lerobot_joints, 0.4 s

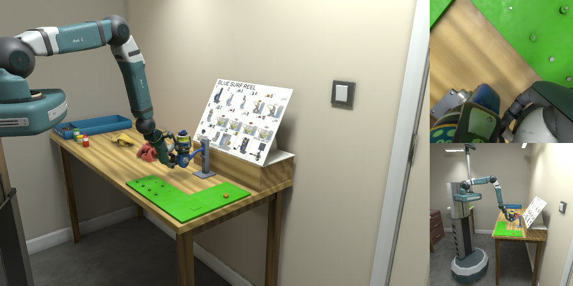R joints -42 71 98 -25 -169, 522 381 894, 78 54 -30, -31 -8 -95, 5, tips 17 33 106, 18 61 107, 6 44 67. Torso joints 852. Base. Camera 419 -990 1391, 17 94 -30, 98 -18 0
{"j1.pos": -41.6, "j2.pos": 71.2, "j3.pos": 97.8, "j4.pos": -24.7, "j5.pos": -169.0, "grip.pos": 5, "thumb_x.pos": 17.1, "thumb_y.pos": 32.5, "thumb_z.pos": 106.0, "index_x.pos": 18.0, "index_y.pos": 61.3, "index_z.pos": 107.4, "middle_x.pos": 6.5, "middle_y.pos": 43.8, "middle_z.pos": 67.2, "t1.pos": 851.7, "forward.pos": 0.0, "left.pos": 0.0, "turn_left.pos": 0.0}

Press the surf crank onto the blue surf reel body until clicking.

{"j1.pos": -41.3, "j2.pos": 71.2, "j3.pos": 98.0, "j4.pos": -24.8, "j5.pos": -169.2, "grip.pos": 0, "thumb_x.pos": 17.9, "thumb_y.pos": 37.7, "thumb_z.pos": 104.1, "index_x.pos": 18.3, "index_y.pos": 56.8, "index_z.pos": 105.7, "middle_x.pos": 6.5, "middle_y.pos": 43.8, "middle_z.pos": 64.2, "t1.pos": 851.7, "forward.pos": 0.0, "left.pos": 0.0, "turn_left.pos": 0.0}
